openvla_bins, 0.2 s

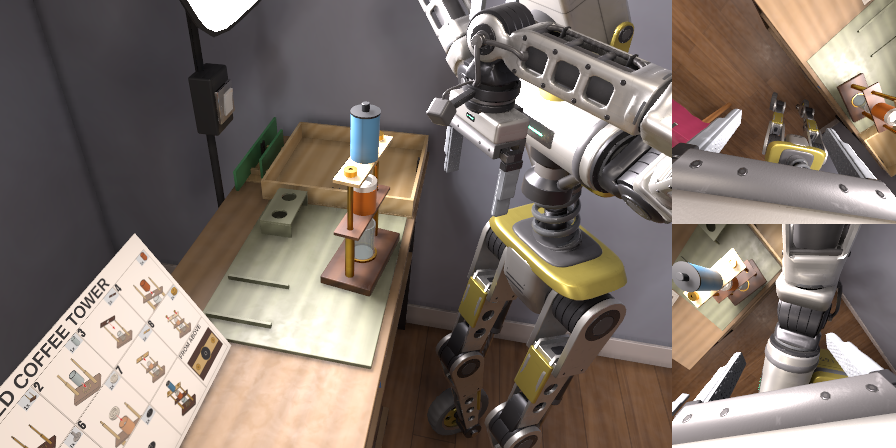R 288 -371 1006, 0 80 60, 68 -44 58, 110. L 194 -56 765, 1 80 60, -37 -56 74, 110. Base. Camera 1664, -1 -80 -60

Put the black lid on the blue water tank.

129 127 127 128 128 128 254 128 128 128 128 128 128 255 128 128 128
